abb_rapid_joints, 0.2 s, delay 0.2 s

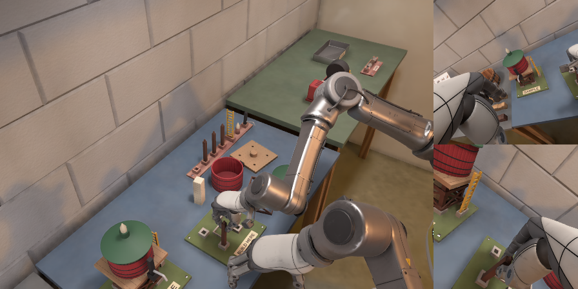R joints 114 29 -106 97 75 -72 117, 701 39 109, 4 1 -100, 93 -36 3, 0, tips 17 40 133, 17 61 134, 7 49 68, -11 47 60. L joints 88 85 -45 124 90 -92 61, 556 302 330, 0 0 -100, -100 0 0, 104, tips 9 10 133, 25 -112 135, 6 -113 135, -11 -113 131. Torso joints 514. Base. Camera 558 683 969, 19 -74 -64, -97 -24 -1
T_ROB_R: MoveAbsJ [113.6,29.1,-105.6,97.2,74.6,-72.2,116.8], vmax, fine, tool0;
T_ROB_R: g_MoveTo 0.0;
T_ROB_R: Set_thumb [16.9,40.2,133.0];
T_ROB_R: Set_index [17.5,60.9,134.2];
T_ROB_R: Set_middle [6.9,48.7,67.6];
T_ROB_R: Set_ring [-10.7,46.8,60.3];
T_ROB_L: MoveAbsJ [87.8,85.1,-45.5,124.2,90.2,-92.5,61.4], vmax, fine, tool0;
T_ROB_L: g_MoveTo 103.7;
T_ROB_L: Set_thumb [8.8,9.9,133.1];
T_ROB_L: Set_index [24.9,-112.4,134.9];
T_ROB_L: Set_middle [6.5,-112.6,135.3];
T_ROB_L: Set_ring [-11.3,-113.2,131.3];
Set_torso [513.9];
Set_base [0.0,0.0,0.0];

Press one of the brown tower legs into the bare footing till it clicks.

T_ROB_R: MoveAbsJ [112.6,28.6,-105.9,97.2,73.5,-71.9,117.6], vmax, fine, tool0;
T_ROB_R: Set_thumb [19.0,73.4,116.9];
T_ROB_R: Set_index [24.4,28.1,116.1];
T_ROB_R: Set_middle [6.8,48.2,68.0];
T_ROB_R: Set_ring [-10.7,46.2,60.5];
T_ROB_L: MoveAbsJ [87.7,85.0,-45.5,124.1,90.1,-92.4,61.3], vmax, fine, tool0;
